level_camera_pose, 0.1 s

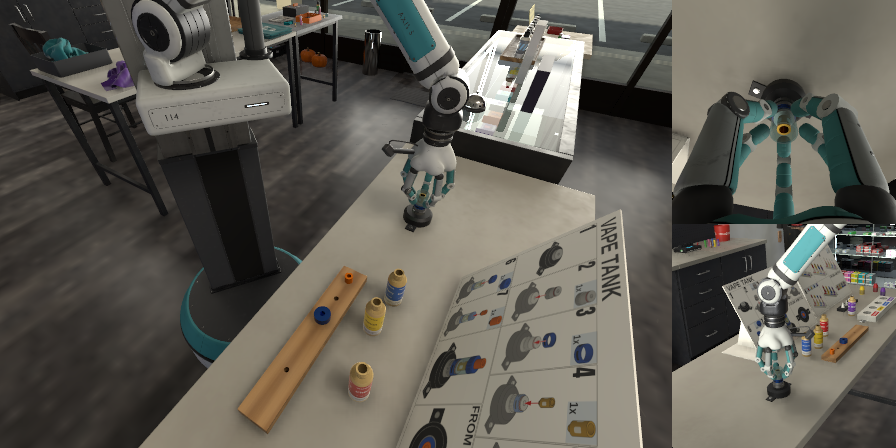R 217 481 613, 0 100 0, 87 0 50, 37, tips 0 -26 146, 25 -8 146, 16 21 146, -16 21 147, -24 -8 146. Camera 1434, 1 69 73, 100 -1 0
R554620403500600500587500550037t500500500i500500500m500500500r500500500l500500500

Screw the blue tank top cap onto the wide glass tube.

R554619403500600500587500550038t500499500l499499501
